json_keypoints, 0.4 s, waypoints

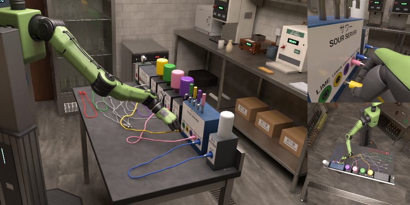R 289 -729 77, 30 -44 -85, -62 -77 17, 4, tips 16 33 124, 16 58 126, 6 45 62, -10 43 56. Base. Camera -977 -1147 845, 83 37 -42, 42 -91 4
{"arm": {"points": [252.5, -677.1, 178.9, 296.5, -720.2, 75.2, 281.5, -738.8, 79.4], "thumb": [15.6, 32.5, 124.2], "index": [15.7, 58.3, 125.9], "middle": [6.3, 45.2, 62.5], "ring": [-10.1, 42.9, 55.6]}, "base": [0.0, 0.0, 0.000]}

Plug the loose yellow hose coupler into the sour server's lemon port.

{"arm": {"points": [264.7, -689.3, 179.0, 307.3, -733.8, 75.6, 295.0, -749.2, 79.0], "thumb": [16.2, 42.6, 121.2], "index": [17.0, 48.5, 122.6], "middle": [6.5, 44.2, 63.8], "ring": [-10.0, 41.1, 57.1]}, "base": [-0.1, 0.0, 0.000]}
